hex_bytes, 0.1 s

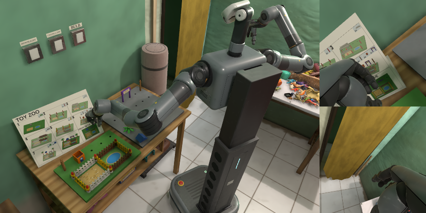R 616 622 1475, 1 100 0, -9 0 100, 96, tips 17 -13 122, 29 106 123, 6 107 125, -18 107 121. L -341 959 992, 1 100 -1, 78 -1 -63, 21, tips 17 -29 123, 25 -66 125, 6 -67 124, -13 -40 65. Base. Camera 1107, 2 64 77, 100 -3 0

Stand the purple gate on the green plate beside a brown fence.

8008008008008008000008008008008008008008008008008008008009187BF7FE800800800BA0800800800800800800800800800800800800800800800
